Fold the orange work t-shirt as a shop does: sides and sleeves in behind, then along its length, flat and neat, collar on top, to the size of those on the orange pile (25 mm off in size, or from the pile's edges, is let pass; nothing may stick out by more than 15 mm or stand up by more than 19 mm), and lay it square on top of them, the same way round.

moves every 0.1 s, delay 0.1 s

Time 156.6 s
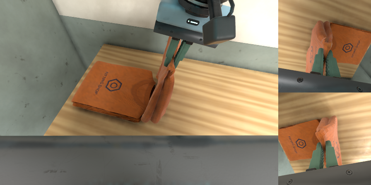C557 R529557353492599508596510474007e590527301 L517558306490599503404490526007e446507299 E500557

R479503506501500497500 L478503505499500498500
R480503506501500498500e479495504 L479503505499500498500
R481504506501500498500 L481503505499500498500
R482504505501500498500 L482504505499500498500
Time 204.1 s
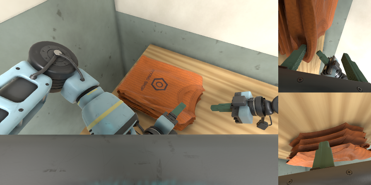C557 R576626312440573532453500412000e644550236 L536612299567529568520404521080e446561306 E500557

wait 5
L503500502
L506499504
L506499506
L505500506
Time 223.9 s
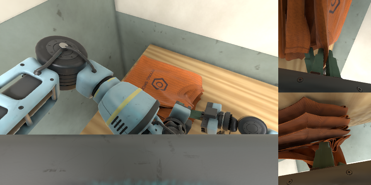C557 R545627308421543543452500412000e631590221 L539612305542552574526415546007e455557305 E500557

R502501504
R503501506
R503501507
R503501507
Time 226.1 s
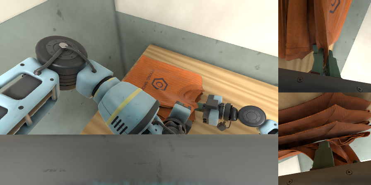C557 R549627317420542543452500412000e629593225 L539612305542552574526415546007e455557305 E500557

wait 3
R501498500
R501496499
R502495499
R503496500
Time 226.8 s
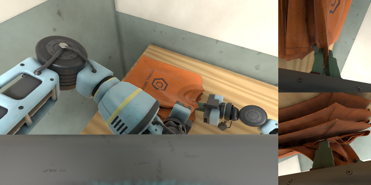C557 R549626316420542543452500412000e629592225 L539612305542552574526415546007e455557305 E500557

R505497502
R507497505
R509497508
R510498510
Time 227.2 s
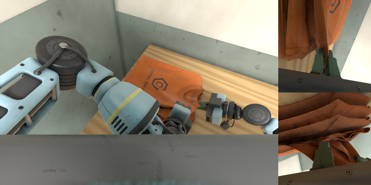C557 R551624317420542543452500412000e630591226 L539612305542552574526415546007e455557305 E500557

R508499510
R507500510
R506500510
R506500511
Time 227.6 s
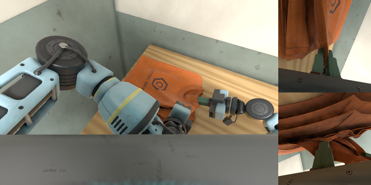C557 R555624322420542543452500412000e630592228 L539612305542552574526415546007e454557305 E500557

R506500511
R506500510
R506500510
R506500511
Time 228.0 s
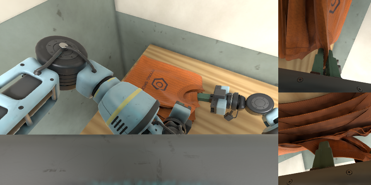C557 R558624326420542543452500412000e628593230 L539612305542552574526415546007e455557305 E500557

R506500511
R506500511
R506500511
R505500510
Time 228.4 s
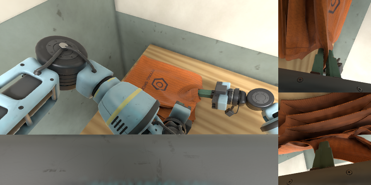C557 R560623331420542543452500412000e627595234 L539612305542552574526415546007e455557305 E500557

R503500506
hold
hold
hold
hold
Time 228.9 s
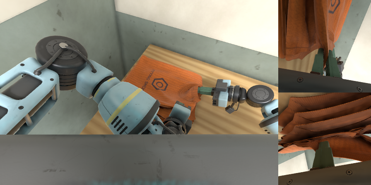C557 R562623334420542543452500412000e626595236 L539612305542552574526415546007e455557305 E500557

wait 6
R500500501
R501500505
R502499509
R502499511
R502499511
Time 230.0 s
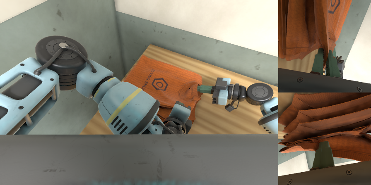C557 R562623336420542543452500412000e626596237 L539612305542552574526415546007e455557305 E500557

R502499510
R502500510
R502501510
R502501510
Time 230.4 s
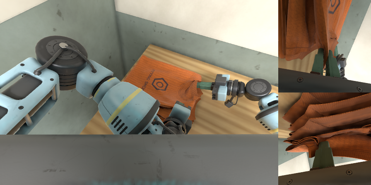C557 R563623341420542543452500412000e624597241 L539612305542552574526415546007e455557305 E500557

R503501508
R502501507
R501502504
R500503502
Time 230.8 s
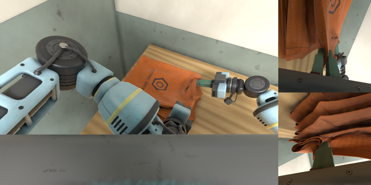C557 R564624344420542543452500412000e622597244 L539612305542552574526415546007e455557305 E500557

R500503501
R500504501e501498502
Re502498501
R500501500
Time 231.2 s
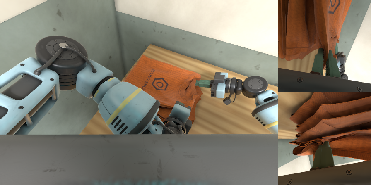C557 R564625345420542543452500412000e622598245 L539612305542552574526415546007e455557305 E500557

hold
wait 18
R500502500
R500503500
R500503500
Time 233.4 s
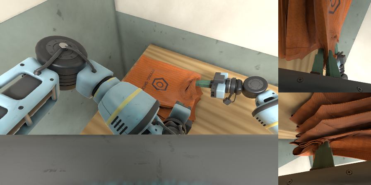C557 R564625345420542543452500412000e622597245 L539611305542552574526415546007e455557305 E500557

hold
hold
R500502499
R499502498
R498501496
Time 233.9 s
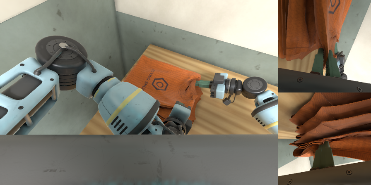C557 R564625344420542543452500412000e622598245 L539611305542552574526415546007e455557305 E500557

R497501494
R497501494
R496501493
R496501493
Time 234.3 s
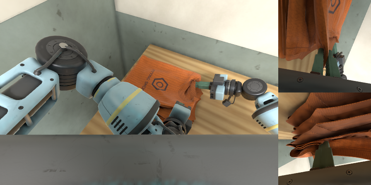C557 R563626343420542544452500412000e623598243 L539611305542552574526415546007e455557305 E500557

R496500494
R497500495
R497500495
R497500496
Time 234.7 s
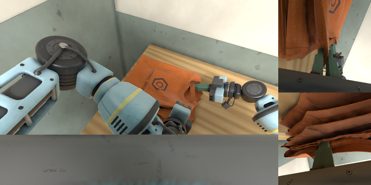C557 R561626340420542543452500412000e623597241 L539611305542552574526415546007e455557305 E500557

R498500497
hold
hold
hold
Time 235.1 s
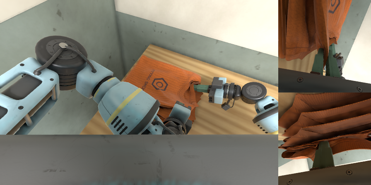C557 R560626339420542543452500412000e624597240 L539611305542552574526415546007e455557305 E500557

R501497500
R501494500
R501494501
R501495502
R503496506
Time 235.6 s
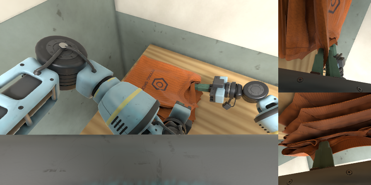C557 R561624339420542543452500412000e624596240 L539611305542552574526415546007e454557305 E500557

R505497510
R506498512
R507500513
R506502512
